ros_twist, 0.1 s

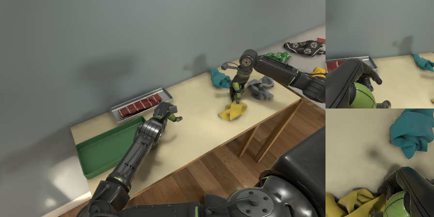R 479 -263 811, -57 27 -78, 71 -33 -63, 21, tips 15 21 124, 15 72 125, 7 43 74, -10 40 66, -21 39 59. L 496 81 899, -1 -76 -65, -99 11 -12, 22, tips 15 -21 124, 15 -72 125, 6 -43 74, -10 -40 66, -21 -39 59. Base. Camera 53 390 1515, 59 -32 -74, -50 -87 -2

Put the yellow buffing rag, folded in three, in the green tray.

right_twist: {linear: {x: -0.026, y: 0.007, z: 0.004}, angular: {x: 0.00, y: 0.00, z: 0.00}}
right_gripper: {position: 0.021}
right_thumb: {thumb_x: 0.000, thumb_y: 0.000, thumb_z: 0.000}
right_index: {index_x: 0.000, index_y: 0.000, index_z: 0.000}
right_middle: {middle_x: 0.000, middle_y: 0.000, middle_z: 0.000}
right_ring: {ring_x: 0.000, ring_y: 0.000, ring_z: 0.000}
right_little: {little_x: 0.000, little_y: 0.000, little_z: 0.000}
left_twist: {linear: {x: 0.000, y: 0.000, z: 0.000}, angular: {x: 0.00, y: 0.00, z: 0.00}}
left_gripper: {position: 0.022}
left_thumb: {thumb_x: 0.000, thumb_y: 0.000, thumb_z: 0.000}
left_index: {index_x: 0.000, index_y: 0.000, index_z: 0.000}
left_middle: {middle_x: 0.000, middle_y: 0.000, middle_z: 0.000}
left_ring: {ring_x: 0.000, ring_y: 0.000, ring_z: 0.000}
left_little: {little_x: 0.000, little_y: 0.000, little_z: 0.000}
cmd_vel: {linear: {x: 0.000, y: 0.000}, angular: {z: 0.00}}
